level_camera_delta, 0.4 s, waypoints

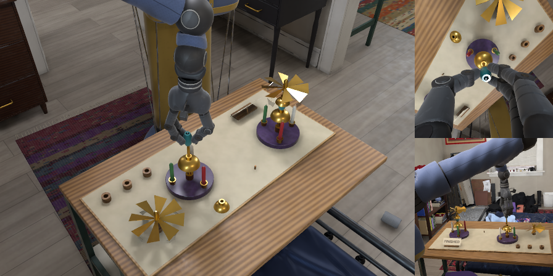R -50 795 840, -4 100 2, -97 -5 23, 12, tips 0 -18 176, 15 16 177, -15 18 177. Base. Camera 1800, 0 69 72, 100 0 0

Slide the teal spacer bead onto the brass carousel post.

R500541500500500500489t500508497i500495498m500492498 B500500500
